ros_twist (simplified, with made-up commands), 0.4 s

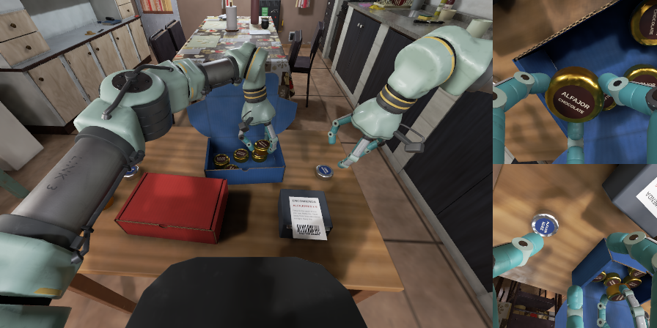R 491 -255 176, 16 19 -97, -9 98 17, 69, tips 0 -42 147, 37 21 146, -37 21 146. L 592 -53 115, -10 -17 -98, -9 98 -16, 52, tips 0 33 146, 29 -18 147, -30 -16 147. Base. Head 0 45. Camera 108 -3 518, 70 0 -71, 0 -100 0

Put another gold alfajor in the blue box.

right_twist: {linear: {x: 0.000, y: 0.001, z: 0.001}, angular: {x: 0.00, y: 0.00, z: 0.00}}
right_gripper: {position: 0.069}
right_thumb: {thumb_x: 0.000, thumb_y: 0.000, thumb_z: 0.000}
right_index: {index_x: 0.000, index_y: 0.000, index_z: 0.000}
right_middle: {middle_x: 0.000, middle_y: 0.000, middle_z: 0.000}
left_twist: {linear: {x: 0.006, y: -0.007, z: -0.005}, angular: {x: -0.01, y: 0.01, z: 0.01}}
left_gripper: {position: 0.037}
left_thumb: {thumb_x: 0.000, thumb_y: 0.000, thumb_z: 0.000}
left_index: {index_x: 0.000, index_y: 0.000, index_z: 0.000}
left_middle: {middle_x: 0.001, middle_y: -0.003, middle_z: -0.003}
cmd_vel: {linear: {x: 0.000, y: 0.000}, angular: {z: 0.000}}
head: {pan: 0.00, tilt: 0.00}
